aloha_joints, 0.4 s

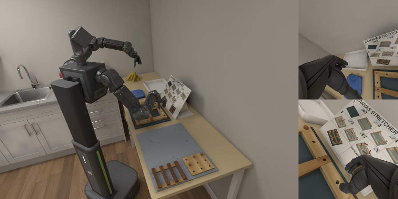R joints 6 34 -15 96 11 -64 45, 509 -336 904, 1 3 -100, 92 -39 0, 35, tips 13 15 104, 20 63 105, 5 63 105, -8 34 56, -18 33 50. L joints 123 1 -111 82 88 -69 83, 550 -92 1277, 0 0 -100, -100 0 0, 81, tips 13 10 103, 18 -89 104, 3 -90 105, -11 -90 102, -24 -88 86. Torso joints 885. Base. Camera -592 -925 1682, 73 48 -48, 50 -86 -8
[2.139, 0.015, -1.934, 1.436, 1.539, -1.201, 1.442, 1.00, 0.013, 0.010, 0.103, 0.018, -0.089, 0.104, 0.003, -0.090, 0.105, -0.011, -0.090, 0.102, -0.024, -0.088, 0.086, 0.107, 0.601, -0.265, 1.681, 0.187, -1.111, 0.787, 0.44, 0.013, 0.015, 0.104, 0.020, 0.063, 0.105, 0.005, 0.063, 0.105, -0.008, 0.034, 0.056, -0.018, 0.033, 0.050, 0.885, 0.000, 0.000, 0.000]

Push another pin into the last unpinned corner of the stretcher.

[2.138, 0.015, -1.934, 1.436, 1.539, -1.201, 1.442, 1.00, 0.013, 0.010, 0.103, 0.018, -0.089, 0.104, 0.003, -0.090, 0.105, -0.011, -0.090, 0.102, -0.024, -0.088, 0.086, -0.208, 0.698, -0.005, 1.820, 0.170, -1.131, 0.975, 0.44, 0.013, 0.015, 0.104, 0.020, 0.063, 0.105, 0.005, 0.063, 0.105, -0.008, 0.034, 0.056, -0.018, 0.033, 0.050, 0.885, 0.000, 0.000, 0.000]
